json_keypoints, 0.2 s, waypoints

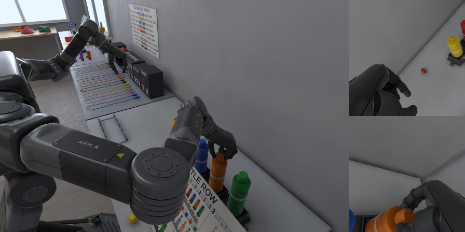R 521 -378 219, -1 -2 -100, 77 -64 1, 22, tips 15 27 124, 23 63 125, 7 65 125, -10 43 56, -22 42 51. L 451 237 371, 0 0 -100, -91 42 0, 8, tips 15 -30 125, 15 -63 126, 6 -43 75, -10 -40 66, -22 -39 59. Base. Camera 82 -684 732, 51 66 -56, 79 -62 -1
{"right": {"points": [521.6, -375.2, 339.2, 504.7, -364.7, 219.0, 536.8, -391.2, 219.4], "thumb": [15.2, 27.4, 124.0], "index": [23.3, 62.8, 125.2], "middle": [6.5, 65.3, 124.6], "ring": [-9.7, 42.9, 55.8], "little": [-21.8, 41.6, 50.8]}, "left": {"points": [451.5, 237.2, 491.2, 438.8, 243.0, 371.2, 464.1, 231.2, 371.2], "thumb": [15.3, -30.2, 124.6], "index": [15.2, -63.1, 125.8], "middle": [6.3, -43.2, 74.5], "ring": [-10.2, -40.0, 65.9], "little": [-21.6, -39.0, 59.4]}, "base": [0.0, 0.0, 0.000]}

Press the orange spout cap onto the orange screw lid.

{"right": {"points": [522.1, -375.3, 331.9, 510.9, -368.9, 211.9, 530.7, -385.4, 212.0], "thumb": [17.3, 46.9, 117.7], "index": [22.3, 51.4, 121.3], "middle": [6.3, 57.1, 121.5], "ring": [-9.8, 43.1, 55.6], "little": [-21.1, 40.6, 52.4]}, "left": {"points": [451.3, 237.0, 491.1, 439.0, 243.3, 371.0, 464.2, 231.4, 371.1], "thumb": [15.2, -30.3, 124.6], "index": [16.8, -61.9, 125.7], "middle": [6.2, -43.3, 73.8], "ring": [-10.3, -40.0, 65.1], "little": [-21.5, -39.0, 59.5]}, "base": [-0.2, 0.0, 0.000]}
